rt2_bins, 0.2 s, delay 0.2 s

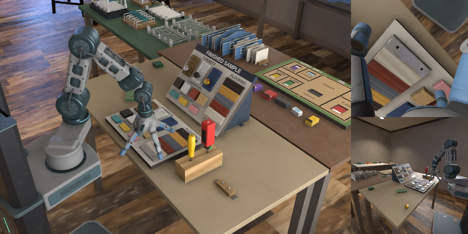R 380 -125 71, 2 -1 -100, 22 97 0, 160, tips 0 -93 158, 124 0 138, 0 94 157, -123 0 138. Base. Camera -488 -1103 1137, 59 56 -58, 68 -73 -1

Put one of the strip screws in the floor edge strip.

0 104 96 138 128 128 128 43 128 134 128 128 128 128 128 123 128 128 128 128 128 128 128
